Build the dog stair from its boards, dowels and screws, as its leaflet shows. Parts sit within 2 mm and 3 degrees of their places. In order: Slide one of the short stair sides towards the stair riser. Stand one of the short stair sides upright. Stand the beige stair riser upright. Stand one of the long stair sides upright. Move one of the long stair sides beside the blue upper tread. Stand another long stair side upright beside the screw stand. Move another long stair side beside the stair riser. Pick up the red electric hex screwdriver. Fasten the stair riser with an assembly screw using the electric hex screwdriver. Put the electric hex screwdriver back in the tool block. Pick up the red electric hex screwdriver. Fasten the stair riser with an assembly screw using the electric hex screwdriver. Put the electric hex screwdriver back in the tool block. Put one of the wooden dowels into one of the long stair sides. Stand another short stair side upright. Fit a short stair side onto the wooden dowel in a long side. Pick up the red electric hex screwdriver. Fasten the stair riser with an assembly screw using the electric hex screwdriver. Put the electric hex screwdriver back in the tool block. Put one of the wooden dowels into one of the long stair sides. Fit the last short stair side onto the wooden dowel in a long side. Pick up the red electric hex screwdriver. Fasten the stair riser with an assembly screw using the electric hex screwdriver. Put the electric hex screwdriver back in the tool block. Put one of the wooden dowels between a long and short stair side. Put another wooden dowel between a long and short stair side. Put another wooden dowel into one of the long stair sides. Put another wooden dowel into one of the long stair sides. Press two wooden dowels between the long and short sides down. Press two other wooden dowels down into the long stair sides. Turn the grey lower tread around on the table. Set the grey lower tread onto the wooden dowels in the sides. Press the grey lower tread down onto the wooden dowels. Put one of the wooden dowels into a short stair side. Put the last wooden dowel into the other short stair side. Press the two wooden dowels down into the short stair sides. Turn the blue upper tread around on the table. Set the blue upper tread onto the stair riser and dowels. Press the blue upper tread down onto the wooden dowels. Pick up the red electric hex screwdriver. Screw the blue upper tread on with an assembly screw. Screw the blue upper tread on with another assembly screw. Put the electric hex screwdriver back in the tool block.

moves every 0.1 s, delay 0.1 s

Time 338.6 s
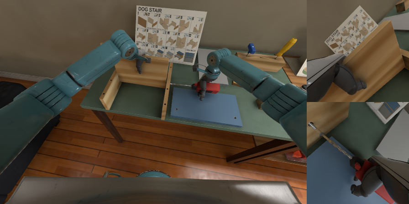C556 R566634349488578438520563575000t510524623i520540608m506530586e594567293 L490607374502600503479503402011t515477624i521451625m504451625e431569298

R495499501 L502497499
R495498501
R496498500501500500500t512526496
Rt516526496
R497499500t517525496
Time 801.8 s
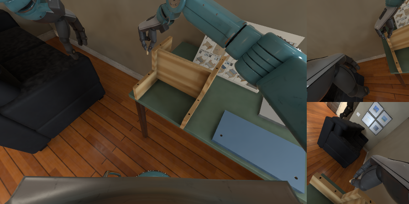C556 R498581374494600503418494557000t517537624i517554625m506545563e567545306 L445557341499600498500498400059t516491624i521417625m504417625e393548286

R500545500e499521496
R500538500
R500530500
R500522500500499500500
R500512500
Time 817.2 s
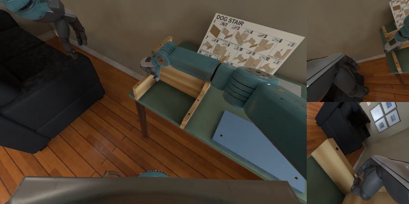C556 R500617377514595526417497556004t517533606i518561608m506544565e566561303 L445557341500600498500498400059t516491624i521417625m504417625e393548286

hold
hold
hold
hold
hold
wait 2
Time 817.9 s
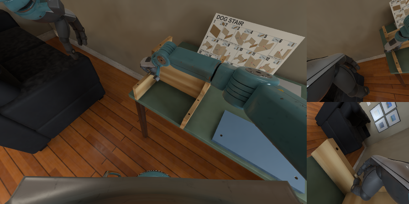C556 R500617377514595526417497556004t517533606i518561608m506544565e566561303 L445557341500600498500498400059t516491624i521417625m504417625e393548286

hold
hold
hold
hold
R500500500
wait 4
R500500500
hold
R500499500
hold
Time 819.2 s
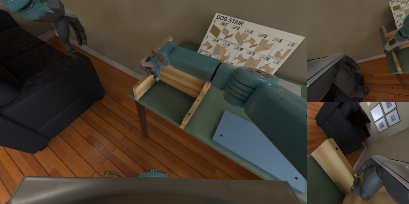C556 R500617376514596526417497556004t517534606i518561608m506544565e566561303 L445557341500600498500498400059t516491624i521417625m504417625e393548286

R500500500
hold
Ri500499500
Rt499501501i500497502m500499510
Rt499502501
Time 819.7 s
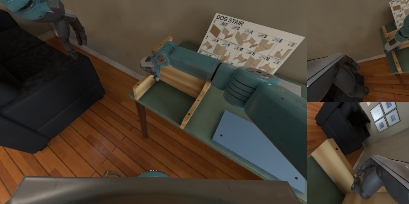C556 R500617376514595526417497556000t518537605i519557606m506544565e566561303 L445557341500600498500498400059t516491624i521417625m504417625e393548286

Rt500498500i500501500m500500507
Rt500501498i500500498m500501500
Rt501502498i501499498m500500497
Rt500503499i500497499m500500497
Rm500500497
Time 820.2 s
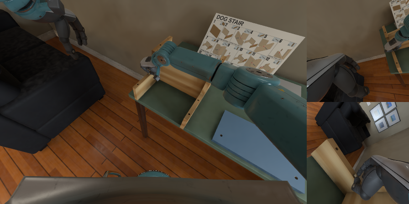C556 R500617376514595526417497556000t518537605i519556607m507543572e566561303 L445557341500600498500498400059t516491624i521417625m504417625e393548286

Rt500503499i500496499m500500497
Rt500502499i500498499m500500497
Rt500501500i500499500m500500497
hold
hold
Rm500500501
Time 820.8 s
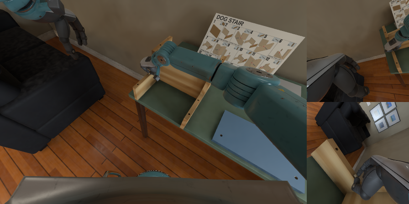C556 R500617376514595526417497556000t518537606i519556607m507543567e566561303 L445557341500600498500498400059t516491624i521417625m504417625e393548286

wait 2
R500501500
R500502500
hold
R500503500
hold
Rt500502499i500498499
Rm500500499
Rt500503499m500501499
Ri500497499m500501498
hold
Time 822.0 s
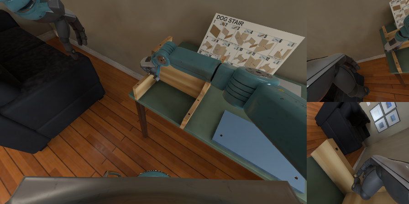C556 R500617377514595526417497556000t518537606i519556607m507544567e566561303 L445557341500600498500498400059t516491624i521417625m504417625e393548286

Rm500500498
hold
R500503500
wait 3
R500502500
R500501500
R500500500
R500499500
hold
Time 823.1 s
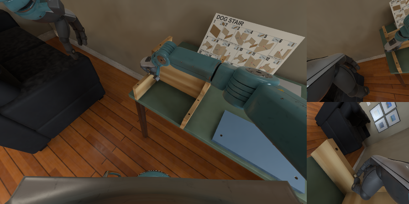C556 R500617376514596526417497556000t518537606i519556607m507544565e566561303 L445557341500600498500498400059t516491624i521417625m504417625e393548286

hold
R500496499t500502499i500499499m500500501
R499492499m500500502
R499490499
R499490499m500500502
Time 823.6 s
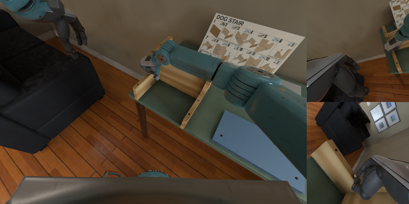C556 R500615376514595526417497556000t517537606i519556607m507544566e567560303 L445557341500600498500498400059t516491624i521417625m504417625e393548286

R499490499
R499490499
R499490498
R499491498
R500495499
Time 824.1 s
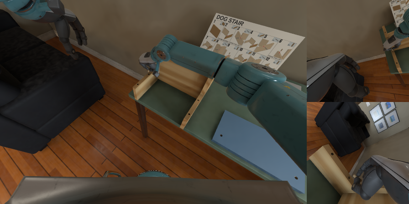C556 R499610375514595526417497556000t517537606i519556607m507544567e568558304 L445557341500600498500498400059t516491624i521417625m504417625e393548286

hold
hold
R504499494498501501500
R509498488496501502500
R515498482495500503500
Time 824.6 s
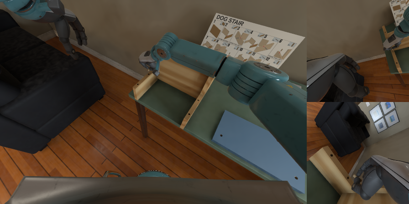C556 R500609374514596525417497556000t517537606i519556607m507544567e569558304 L445557341500600498500498400059t516491624i521417625m504417625e393548286

R518499478494500503500
R519499475493501503500
R519498475493501504500
R519498476493501504500t501502499
R519500476492501504500i500498499e527499491
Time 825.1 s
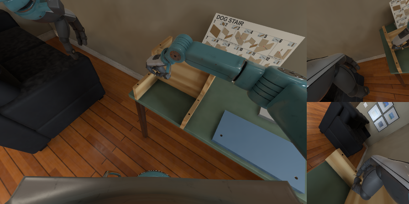C556 R510608361507599514418498557000t517537606i519556607m507544567e587560300 L445557341500600498500498400059t516491624i521417625m504417625e393548286

R517506478493500503500t501503499i500497499m500500499
R515514482493500503500
R509523488494500503500m500500498
R504529495496501502500t500502499i500499499m500500499
R501531499497500501500m500500501
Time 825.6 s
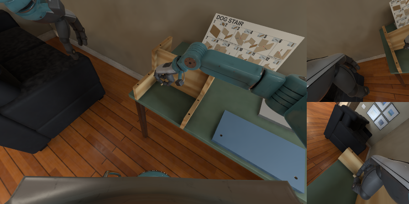C556 R516613352502600504419500558000t518537606i519556607m507544566e594562296 L445557341500600498500498400059t516491624i521417625m504417625e393548286

R500532500498500501500
R500532500498500501500i500498500
R501532500
R500530501
R500529500
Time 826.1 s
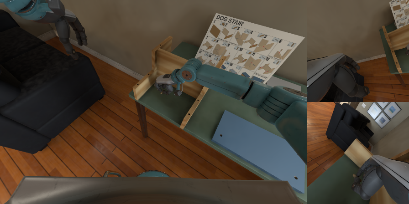C556 R517631352500600499419501558000t518537606i519556608m507544567e590571293 L445557341499600498500498400059t516491624i521417625m504417625e393548286

R500523500
R500517500
R500509500
hold
hold
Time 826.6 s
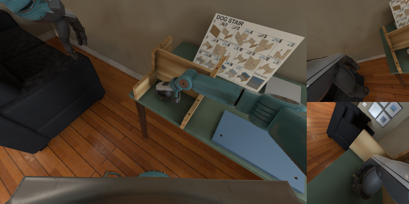C556 R517640352500600500419500558000t518537606i519556608m507544567e588575292 L445557341500600498500498400059t516491624i521417625m504417625e393548286

R500501500
R500503500
R500504500
R500504501
hold
hold
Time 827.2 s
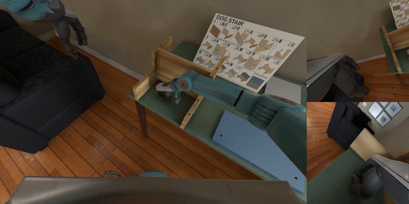C556 R517642352501600500419501558000t518537606i519556608m507544567e588575292 L445557341500600498500498400059t516491624i521417625m504417625e393548286

hold
Rt500501499i500499499
Rt501500500i500499500
Rt500499500i500501500
Rt500498500i500502500
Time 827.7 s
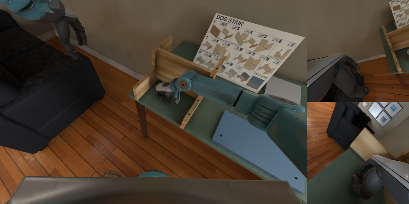C556 R517642352500600500419500558000t518537606i519556608m507544567e588575292 L445557341500600498500498400059t516491624i521417625m504417625e393548286

Rt500497500i500503500
Rt500494501i499506500m500500502
Rt500496500m500499505
Rm500500505
Rt500499500m499500504
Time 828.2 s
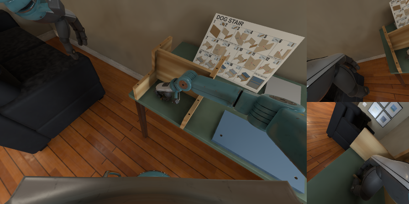C556 R517642352500600500419500558006t518532606i518562608m507544569e588575292 L445557341500600498500498400059t516491624i521417625m504417625e393548286

hold
Rm500500502
hold
Rm500500501
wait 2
R501500501
R502500502
hold
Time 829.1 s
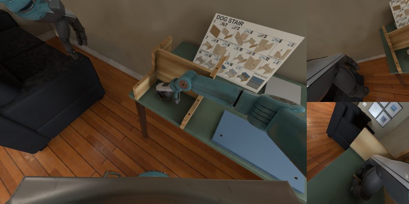C556 R517642352500600500419501558007t518531606i518563608m506543574e588575292 L445557341500600498500498400059t516491624i521417625m504417625e393548286

hold
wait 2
R500501500
R500502500
R500502500
hold
